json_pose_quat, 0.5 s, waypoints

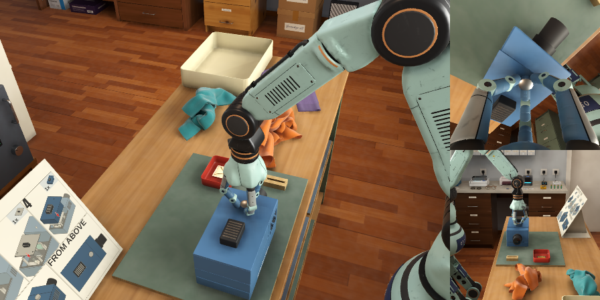R 418 8 946, -1 0 -100, -97 -23 1, 19, tips 0 -17 147, 17 9 147, -14 9 147. Base. Camera 136 634 1679, 36 -68 -64, -89 -45 -2
{"arm": {"position": [0.418, 0.008, 0.946], "rotation": [0.002, 0.785, -0.619, -0.003], "gripper": 0.019, "thumb": [0.000, -0.017, 0.147], "index": [0.017, 0.009, 0.147], "middle": [-0.014, 0.009, 0.147]}, "base": [0.000, 0.000, 0.000]}

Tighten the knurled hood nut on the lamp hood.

{"arm": {"position": [0.418, 0.008, 0.947], "rotation": [0.003, 0.913, -0.407, -0.003], "gripper": 0.029, "thumb": [0.000, -0.023, 0.147], "index": [0.022, 0.012, 0.147], "middle": [-0.019, 0.012, 0.147]}}
